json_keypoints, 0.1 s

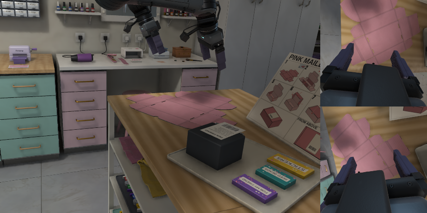R 743 -100 1085, 40 18 -90, 6 -98 -17, 94. L 609 131 1085, 40 -20 -90, -10 -98 18, 94. Base. Camera 162 -1034 1276, 35 87 -33, 93 -36 6
{"right": {"points": [694.6, -121.9, 1193.0, 739.5, -44.1, 1095.1, 746.2, -156.2, 1075.5]}, "left": {"points": [561.4, 155.4, 1192.3, 603.5, 75.4, 1094.9, 614.6, 187.1, 1074.8]}, "base": [0.0, 0.0, 0.000]}

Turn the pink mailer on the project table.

{"right": {"points": [694.6, -121.9, 1189.0, 739.5, -44.1, 1091.1, 746.2, -156.2, 1071.5]}, "left": {"points": [561.4, 155.4, 1188.3, 603.5, 75.4, 1091.0, 614.7, 187.1, 1070.8]}, "base": [0.0, -0.1, 0.000]}
